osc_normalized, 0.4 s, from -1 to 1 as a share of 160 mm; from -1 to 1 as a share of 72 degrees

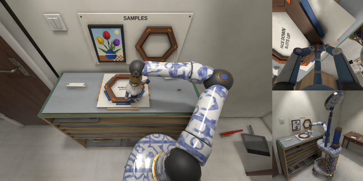R 428 175 66, 4 12 -99, -100 0 -4, 5, tips 0 -9 146, 9 6 146, -9 5 146. Base. Head 0 52. Camera 15 151 662, 62 0 -78, 0 -100 0

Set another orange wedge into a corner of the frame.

[-0.002, -0.007, -0.010, -0.039, 0.006, 0.001, 1.00, 0.000, 0.000, 0.000, 0.000, 0.000, 0.000, 0.000, 0.000, 0.000, 0.000, 0.000, 0.000, 0.000, 0.000]
